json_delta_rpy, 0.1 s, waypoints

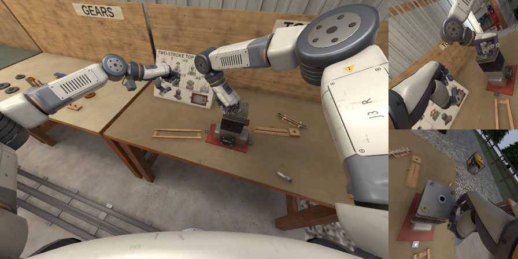R 565 -140 216, 0 0 -100, -60 -80 0, 2, tips 18 34 106, 20 58 108, 6 45 63, -10 43 56, -22 42 51. L 639 84 292, 22 -45 -87, -39 78 -50, 10, tips 18 -29 106, 18 -65 108, 6 -44 74, -10 -40 66, -21 -39 59. Base. Head 0 50. Camera 126 -1 633, 64 0 -77, 0 -100 0

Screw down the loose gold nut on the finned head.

{"right": {"position": {"x": 2.0, "y": 0.0, "z": 0.0}, "rotation": {"roll": 0.1, "pitch": -0.4, "yaw": -2.8}, "grip": 0.01, "thumb": {"thumb_x": -1.0, "thumb_y": -0.5, "thumb_z": 0.0}, "index": {"index_x": -0.1, "index_y": 0.5, "index_z": 0.0}, "middle": {"middle_x": 0.0, "middle_y": 0.1, "middle_z": 0.0}, "ring": {"ring_x": -0.1, "ring_y": 0.3, "ring_z": -0.2}, "little": {"little_x": 0.8, "little_y": -1.3, "little_z": 1.3}}, "left": {"position": {"x": -0.2, "y": 0.3, "z": 0.3}, "grip": 0.12, "thumb": {"thumb_x": 0.3, "thumb_y": 0.4, "thumb_z": -0.2}, "middle": {"middle_x": -0.8, "middle_y": -0.1, "middle_z": -0.3}, "ring": {"ring_x": 0.0, "ring_y": 0.0, "ring_z": 0.1}, "little": {"little_x": 0.0, "little_y": -0.8, "little_z": -1.2}}, "head": {"pan": -1.0, "tilt": -0.1}}
